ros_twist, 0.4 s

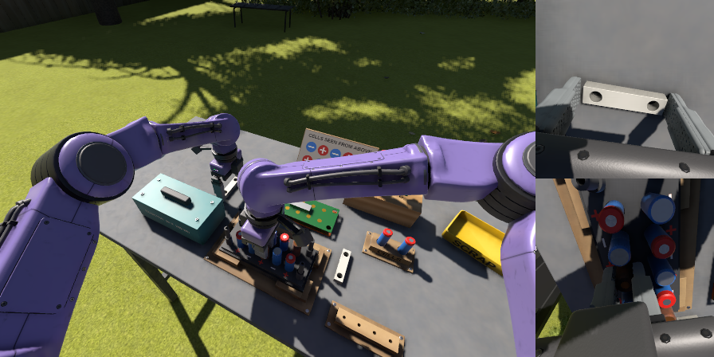R 399 24 77, 0 0 -100, 91 -41 0, 20. L 641 147 15, 0 0 -100, 91 -41 0, 94. Base. Head 3 45. Camera 131 4 571, 70 3 -71, 5 -100 0

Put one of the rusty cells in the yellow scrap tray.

right_twist: {linear: {x: 0.001, y: -0.001, z: 0.173}, angular: {x: 0.00, y: 0.00, z: 0.00}}
right_gripper: {position: 0.012}
left_twist: {linear: {x: 0.000, y: 0.000, z: 0.000}, angular: {x: 0.00, y: 0.00, z: 0.00}}
left_gripper: {position: 0.094}
cmd_vel: {linear: {x: 0.000, y: 0.000}, angular: {z: 0.000}}
head: {pan: 0.00, tilt: 0.00}
